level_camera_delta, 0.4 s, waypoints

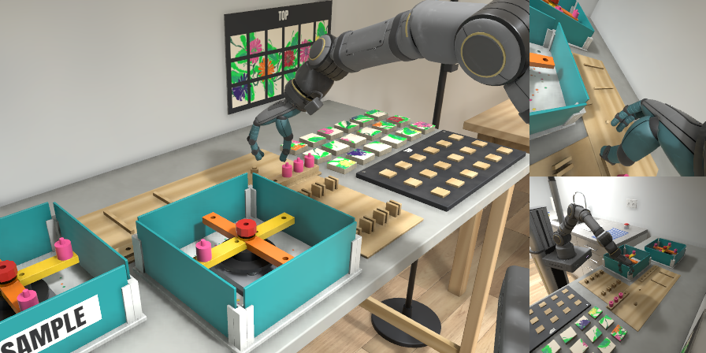R 11 377 879, 1 100 0, -94 1 33, 33, tips 13 16 104, 20 62 105, 6 62 106. Base. Camera 478, 0 43 90, 100 0 0

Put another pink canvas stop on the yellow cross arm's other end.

R535534598500503501499t500500500i500500500m500500500 B500500500
